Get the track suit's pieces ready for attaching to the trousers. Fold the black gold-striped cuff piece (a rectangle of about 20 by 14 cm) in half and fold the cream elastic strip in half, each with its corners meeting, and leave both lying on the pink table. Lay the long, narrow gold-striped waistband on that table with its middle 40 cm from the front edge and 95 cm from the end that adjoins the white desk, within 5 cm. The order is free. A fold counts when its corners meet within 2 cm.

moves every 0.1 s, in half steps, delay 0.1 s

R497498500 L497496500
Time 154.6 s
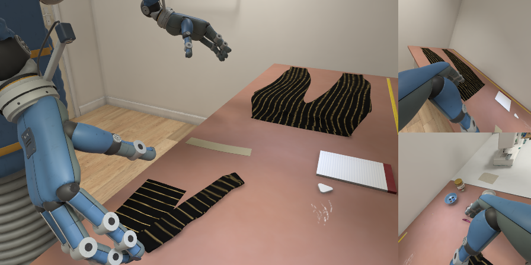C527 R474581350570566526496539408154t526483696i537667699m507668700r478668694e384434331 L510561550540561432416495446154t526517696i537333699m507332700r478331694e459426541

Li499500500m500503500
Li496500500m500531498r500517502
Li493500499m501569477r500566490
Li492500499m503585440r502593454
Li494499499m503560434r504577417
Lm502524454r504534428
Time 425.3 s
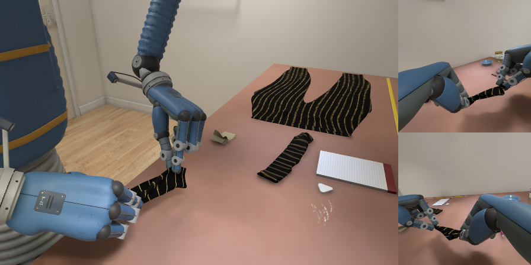C527 R464605372536570561591486462000t526560699i530584701m511572601r481569590e354493284 L485604410499589455420526554000t525439698i531416700m511428601r482431590e483461507

hold
hold
hold
hold
hold
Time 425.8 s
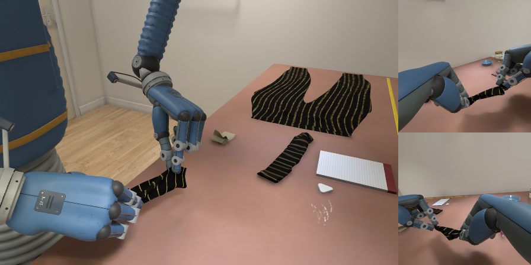C527 R464605372536570561591486462000t526560699i530584701m511572601r481569590e354493284 L485604410499589455420526554000t525439698i531416700m511428601r482431590e483461507

hold
hold
hold
hold
hold
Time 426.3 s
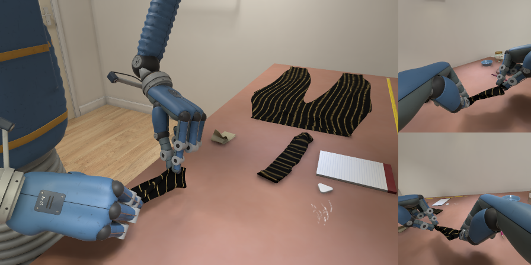C527 R464605372536570561591486462000t526560699i530584701m511572601r481569590e354493284 L485604410499589455420526554000t525439698i531416700m511428601r482431590e483461507

R500482503494502503500 L496498498497500503500
R501466507488504505500 L495500494493500504500
R504442513480506508500 L491502487488500508500
R505426517471508513500 L488506481484500509500
R508414520465508516500 L484508474481500512500
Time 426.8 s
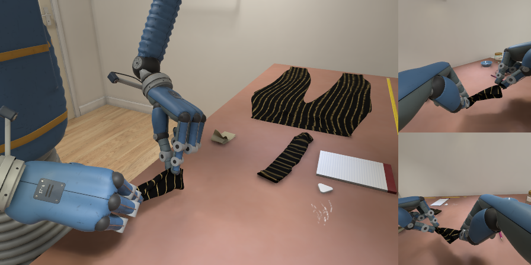C527 R464601372537574557591486460000t526560699i530584701m511572601r481569590e357487286 L484605409497588453419526553000t525439698i531416700m511428601r482431590e483462508

R508410520463510518500 L483508470478500515500
R508414520461510520500 L480508467477500516500
R508416520462510521500 L479506465477500516500
R509420522462510521500 L477506464478500518500
R510422523464510523500 L477506461478498518500
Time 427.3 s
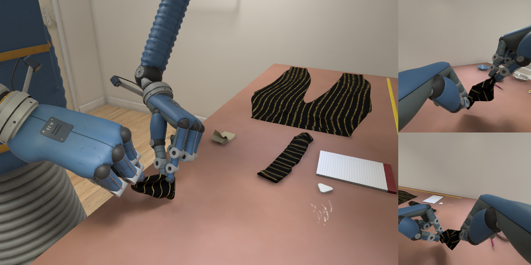C527 R466586375532587537589486457000t526560699i530584701m511572601r481569590e373453304 L481606402489580442417525550000t525439698i531416700m511428601r482431590e486473513

R510424526464510523500 L479506462480498516500
R510428526464510523500 L479506465480498516500
R509436522470508520500 L481504471484500512500
R506448519474508516500 L485502475487500509500
R502466511
